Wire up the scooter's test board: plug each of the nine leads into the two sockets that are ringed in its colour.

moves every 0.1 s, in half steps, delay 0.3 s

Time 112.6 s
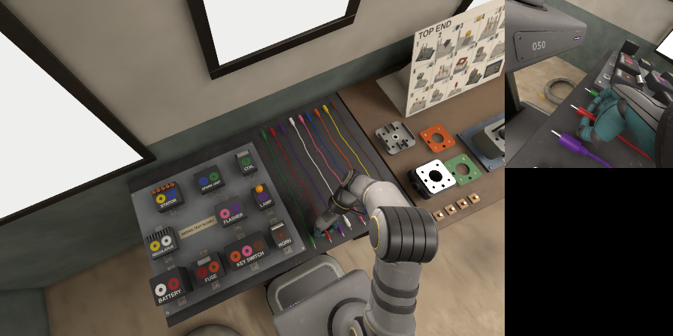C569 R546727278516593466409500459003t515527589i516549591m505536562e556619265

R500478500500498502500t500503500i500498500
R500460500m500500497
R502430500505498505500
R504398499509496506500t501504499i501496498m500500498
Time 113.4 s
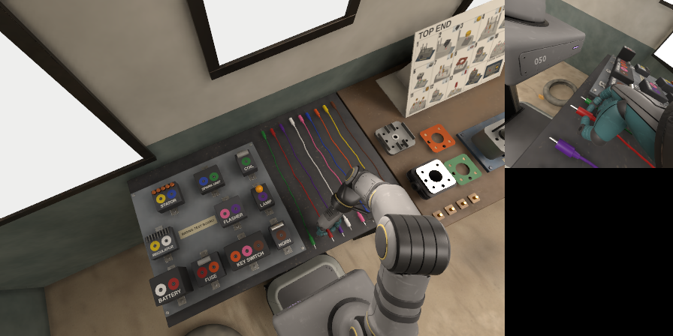C569 R546717278514594469409499458002t515528590i515549592m505537555e556613259

R505308497522492518500t500507497i501493496
R505308497522490518500t501508497i501492496
R505316497520490518500t501509496
R505330497518492517500
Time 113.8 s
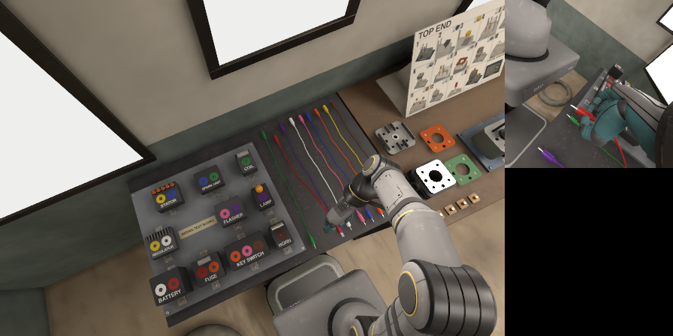C569 R546690279507598480411497454002t515528590i516548592m505538554e557601240

R506360499515494513500
R504398499510496510500
R502436502505496507500
R500468502503498504500
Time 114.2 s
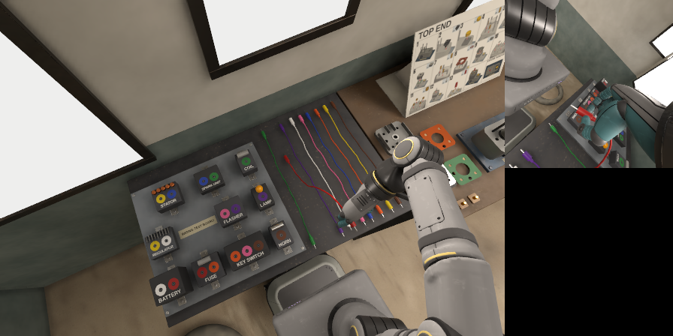C569 R547660279498600492414494449001t515529590i515548592m505538553e557597224

hold
R500496502
Rt501505498i501494497
Rt501503499i501496498
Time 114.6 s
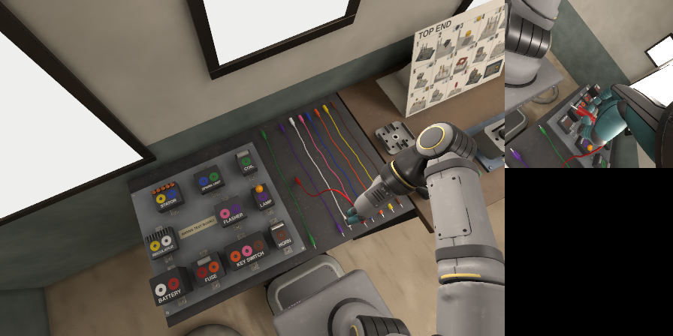C569 R547647278494600497416493447001t515529590i515548592m505538553e557597220

hold
Rm500500501
hold
R501500504
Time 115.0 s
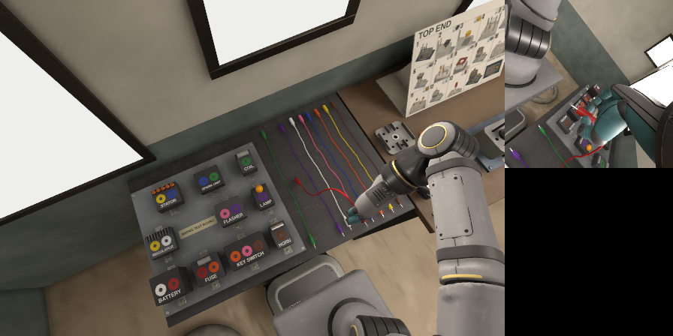C569 R547647278494600497416493446002t515528590i515548592m505538553e557597220

hold
hold
hold
R495500515505496505500
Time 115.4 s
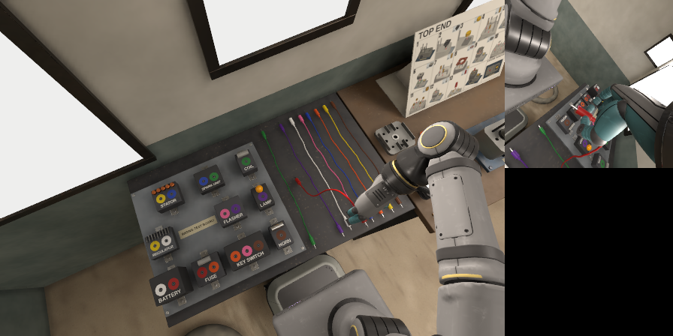C569 R547647279494600497416493446002t515528591i516548592m505538554e557597220

R489500535514492511500
R477498568527482525500
R469496600542474537500
R462490626556464548500
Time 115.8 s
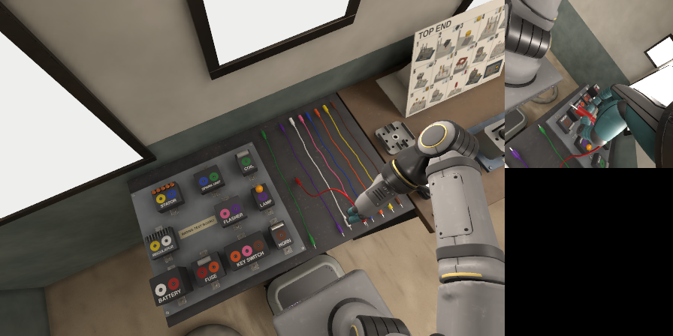C569 R547647279493600498416493446002t515528591i516548592m505538554e557597221

R458480637566460556500t501505498
R460460628566460556500t501506497i501495497
R463440611563466553500t501507497i501494497m500500499
R459414582551478541500t501508496i501493496
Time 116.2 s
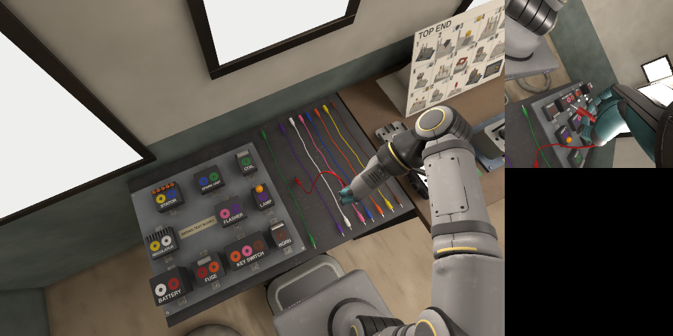C569 R542646293475596514425491434002t515528591i516548592m505538554e557598230

R451390551536492529500
R440372516520504517500t501509496i501492495
R429360492507514507500
R411352471500520500500
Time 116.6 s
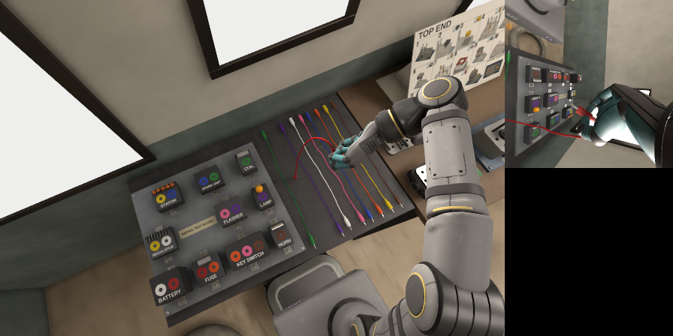C569 R535637312445575536442497419002t515528590i516548592m505538553e559602242

R392350458498524498500
R369368448495526497500
R350394442495526497500
R327430438495526497500
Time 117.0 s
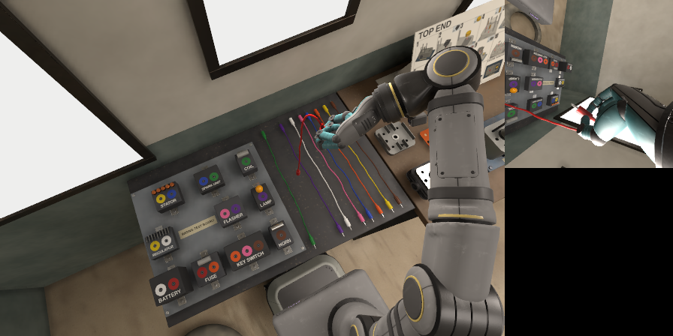C569 R524616314443569544438500421001t515529590i515547591m505538553e557601240

R310458436496526499500
R300480436496526499500
R298494436496526499500
R305510441495526497500
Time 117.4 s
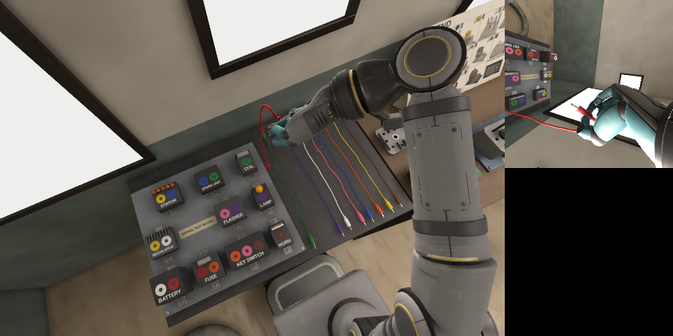C569 R501597305452572550428500431001t515529590i515547591m505538553e553599234

R316530447495526497500
R336562455496526499500
R354594462496526499500
R376624470495526497500
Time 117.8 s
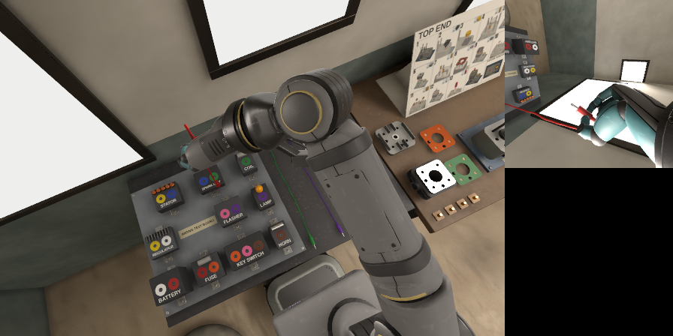C569 R470595295461574554418499442001t515529590i515547591m505538553e546599232

R397642474497526496500
R427646472501530494500
R456638462505536493500
R490624447510546490500
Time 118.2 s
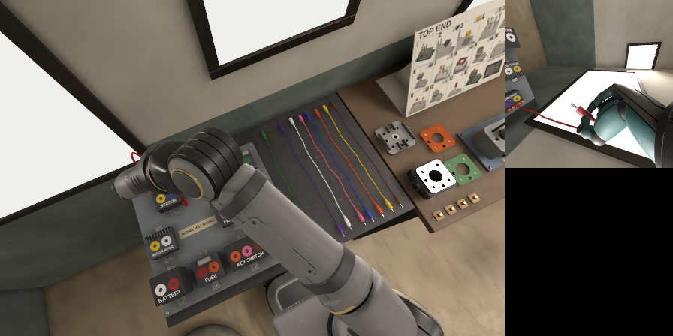C569 R445608288470577557411499455001t515529590i515547591m505538553e539601232

R515610434514554487500
R530602427518558486500
R538600423520562486500
R541608420524566485500
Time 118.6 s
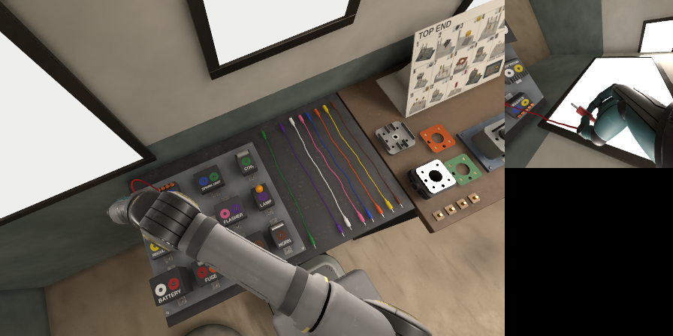C569 R436630282486577563404503474001t515529590i515547591m505538553e537600227

R539612417526570487500
R526618413528572486500
R506618409528572486500e380556463
R478618411527572484500
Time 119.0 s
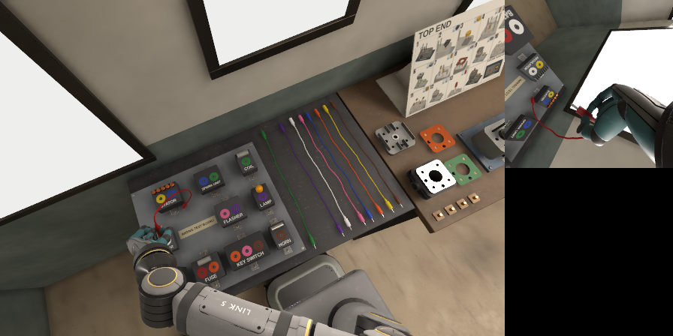C569 R442647270515570570401514507001t515529590i515547591m505538553e537599220

R455616417526570485500t500506498i501495498
R442606434524564485500t500503499i501497499
R443594450520556486500
R457570468514542489500i501496498m500500501
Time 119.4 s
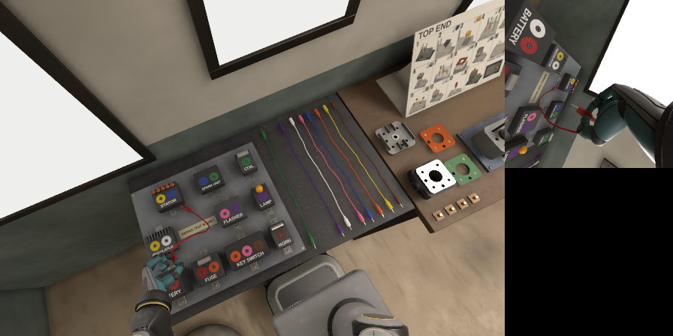C569 R445666256548558567413518547001t515529590i515547591m505538553e520607215

R472548481509528492500t500504498
R486526491505514497500
hold
hold
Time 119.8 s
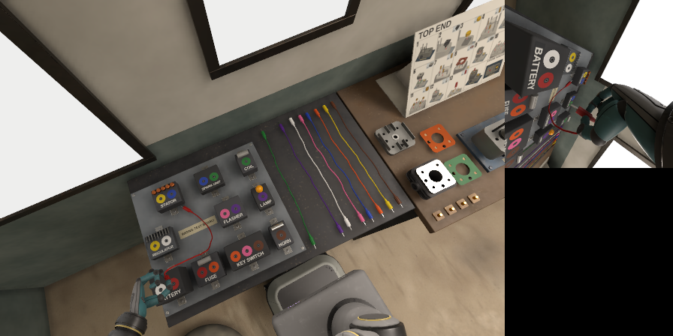C569 R436681246572546553435516574002t515528591i516548592m505538553e497633209

hold
hold
hold
hold
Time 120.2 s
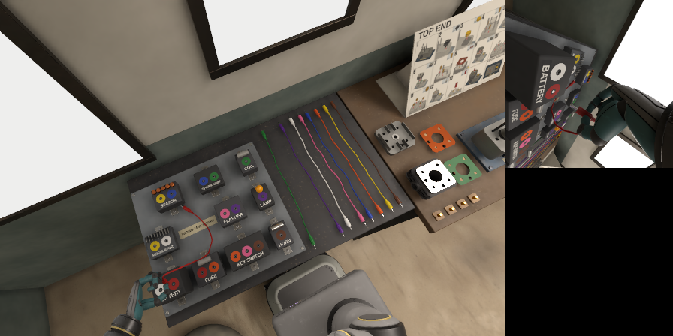C569 R435684244575543549440515578002t515528590i516548592m505538554e493644209

hold
hold
R505498503
hold
hold
R502498502
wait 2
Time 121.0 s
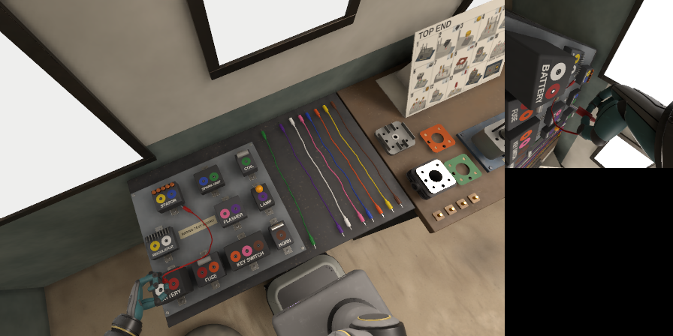C569 R435684244575543549440515578002t515528590i516548592m505538554e493643209

R502504500504492501500
R501510496510484500500
R500522492520470500500
R500530488527460501500
R500536488527462501500
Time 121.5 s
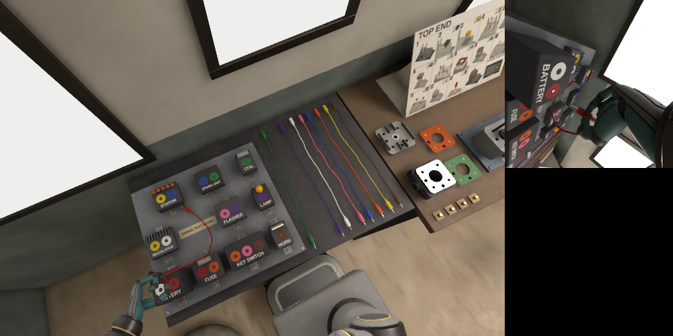C569 R435685244574543551438515577002t515528590i516548592m505538554e493642208

R500536492518470500500
R501536496510482500500
R502530500
R502522502
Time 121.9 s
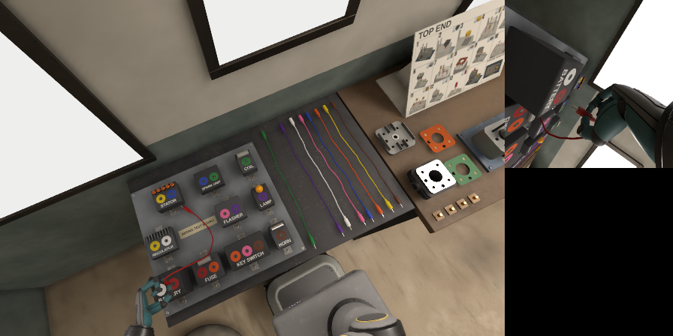C569 R434689243563535570425505565002t515528590i516548592m505538554e496637204

R500512502
R500506502
Rt502504499
Rt502505498i500495497
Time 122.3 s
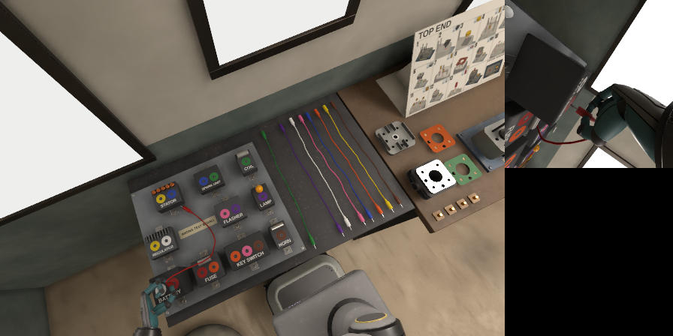C569 R434694242559532574421503561002t515528590i516548592m505538554e496637202

hold
Rt502507497i501494496m500500499
Ri501493496
Rt502508496
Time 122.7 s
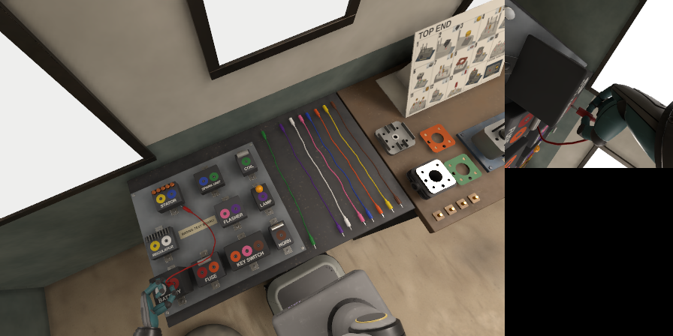C569 R434694242558532574421502561002t515528590i515548592m505538554e496638202

Ri501492496
hold
hold
R502496502
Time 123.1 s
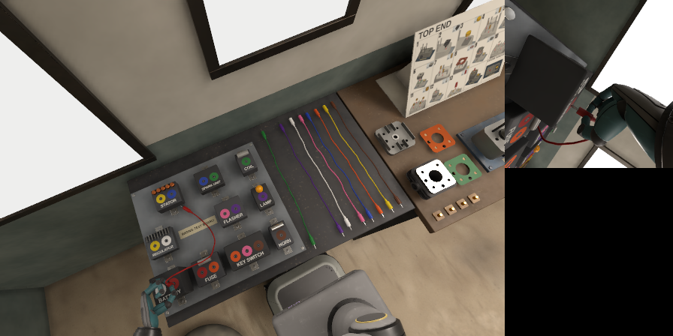C569 R434694242558532574421503561001t515529590i515548591m505538553e496638202

R502490502
R503478504498504502500
R503470504497508505500t502506498i501495497
R505466505492518512500t501503499i501497498
R507468507485530519500
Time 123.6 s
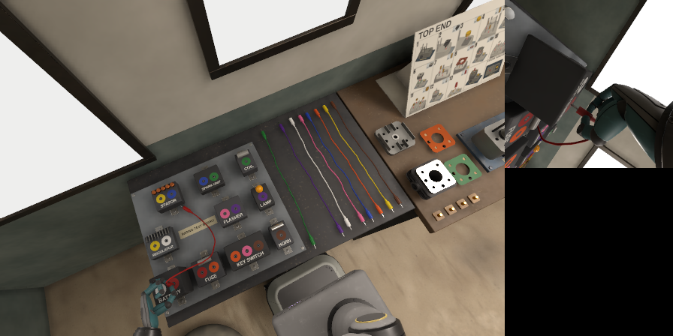C569 R434693242559532574421503561001t515529590i515547591m505538553e496637202

R510472508480540524500m500500501
R510474510477546529500
R512476510476550531500
R512478510475548529500
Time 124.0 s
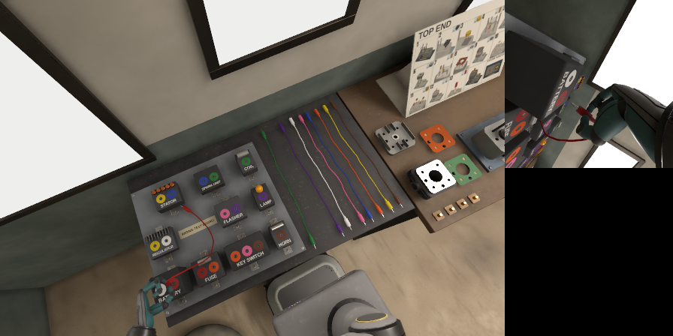C569 R435689243564540566428501569002t516528590i516548591m505538553e497636203

R512482508478540525500
R510486508485530519500
R505492505492518512500
R503496504495510505500
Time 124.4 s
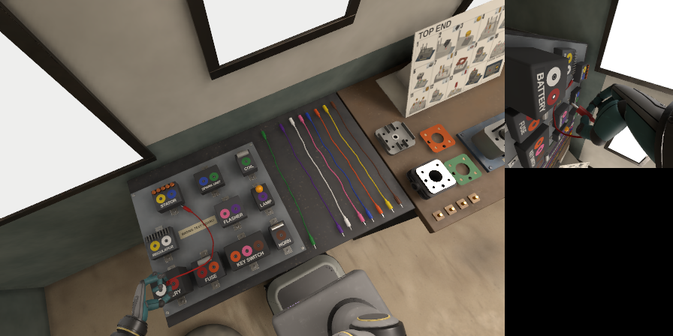C569 R437686243570559541449501586002t516528590i516548591m505538554e495637208

hold
hold
R502498502500500500500
hold
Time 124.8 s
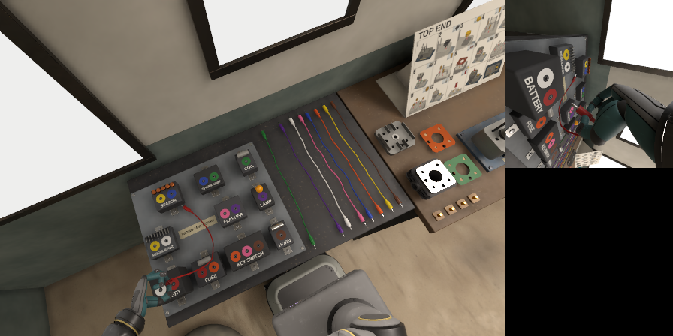C569 R437685243569565530458502591002t516528590i516548591m505538554e495638210

hold
R502500502
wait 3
R500502502503494495500
R498504500508486488500
R495510497514472479500
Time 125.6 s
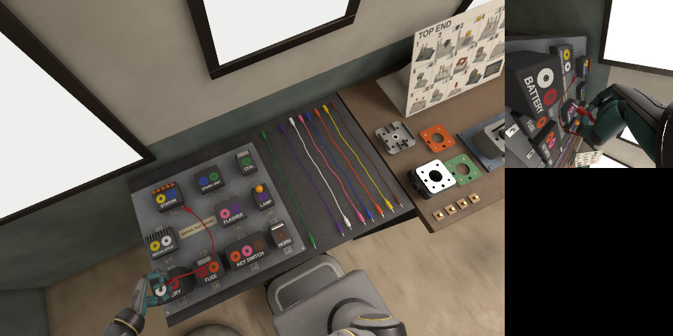C569 R437685243570565530458503591002t516528590i516548591m505538554e495638210

R493514493518462470500
R491518494521454463500
R491520494523450461500
R493520495523450461500
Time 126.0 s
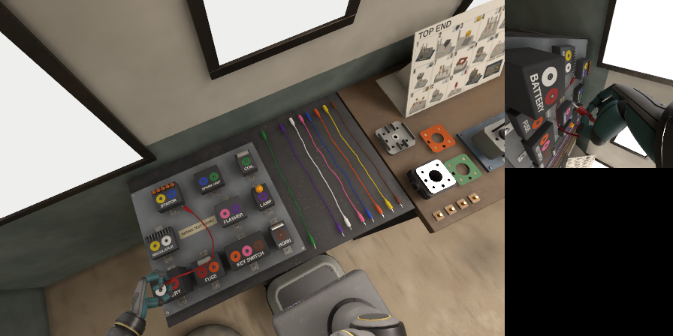C569 R437686243571558540450502587002t516528590i516548591m505538554e495638209

R493522495524454465500
R495524497519464472500
R498528498513474481500
R500528498506484489500
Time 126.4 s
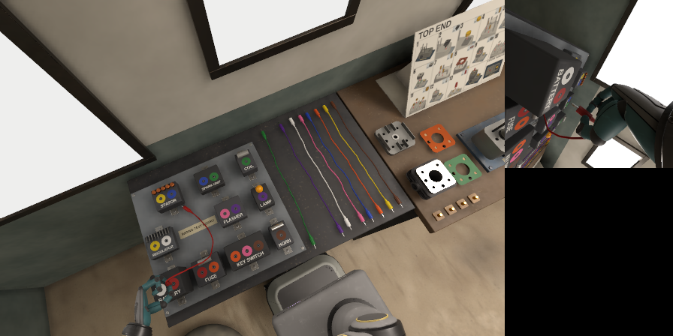C569 R435688243567537565429505571002t516528590i516548591m505538554e495638204

R500526502
R500518502
R500512502
hold
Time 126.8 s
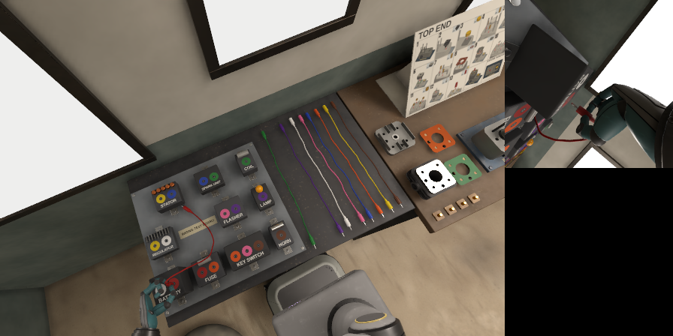C569 R434692243560524576421508560002t516528590i516548591m505538554e496639201

R502502502
R502502502
Rt499505498i500495498
Rt500506498
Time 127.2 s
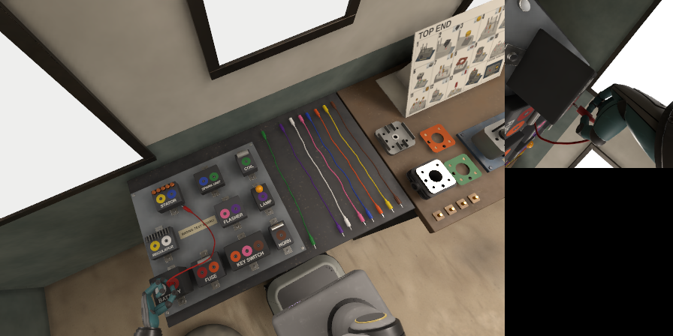C569 R434694243560524577420508560002t516528590i516548591m505538554e495640201

Rt500507497i501494497m500500499
Ri501493497
Rt501508496i502492496
hold
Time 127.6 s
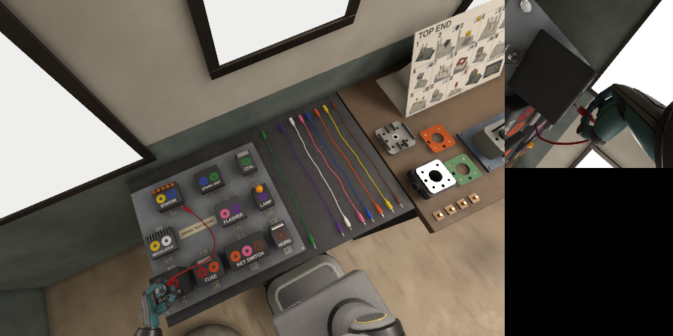C569 R434694243560524576420508560001t515529590i515548591m505538554e495640201

hold
R504502499t501514492i502486491m500500501
R507506496t503522486i504479484
R507510496t503524483i504477481
R507514496i505477481
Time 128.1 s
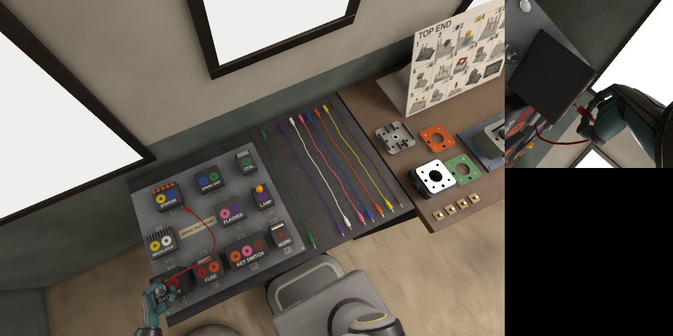C569 R434694243560524576420508560001t516529590i517548592m505538553e495640201

R506518499i506477481m500500499
R504520499
R504522499
R504524499
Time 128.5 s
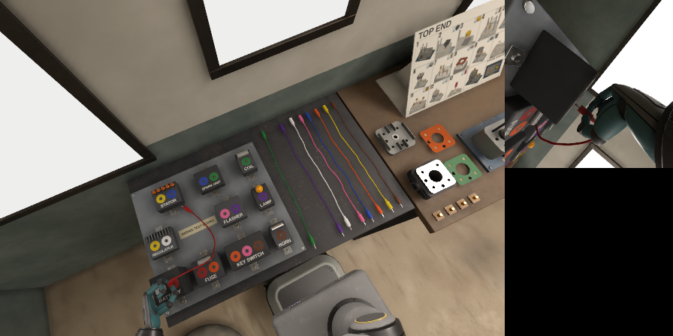C569 R435695242560524577420508560000t516531590i515548591m505538554e496640201

R504526499
R504528499
R504524499
hold
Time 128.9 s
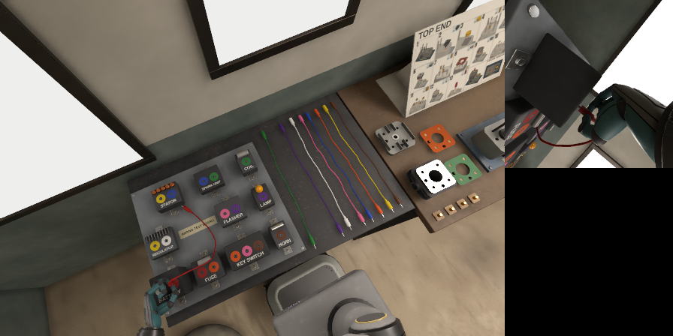C569 R435697242560524577420507560000t515531589i515548592m505538553e495641201

hold
hold
hold
R501506504t503512493i503486492
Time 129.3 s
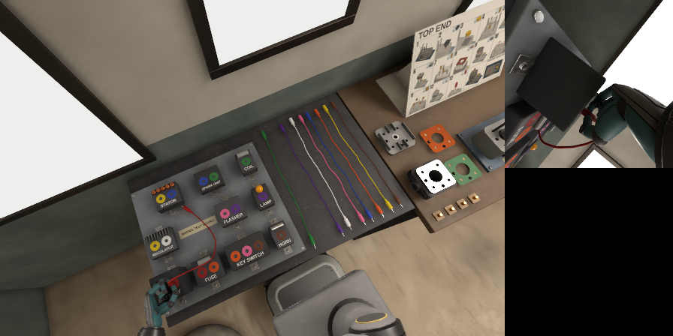C569 R434698242560524577420507560000t513531589i515549592m505538553e495642201

R497496507t501500500i500499500
R495494507t500499500i500501500
R497494507t500499500i500502500
R497492505t500499499
R496488499t500499499i500503500
